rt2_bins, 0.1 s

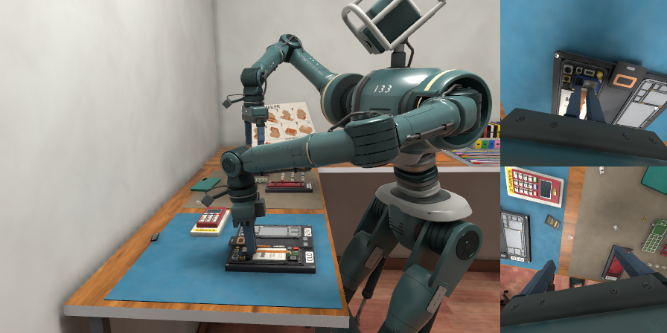R 362 -263 210, 1 0 -100, 0 -100 0, 110. L 503 107 34, -11 5 -99, -43 -90 0, 11. Base. Camera 756 898 429, -30 -92 -23, -95 32 -4

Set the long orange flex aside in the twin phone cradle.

0 128 128 128 128 128 128 0 128 127 133 128 128 128 234 128 128 128
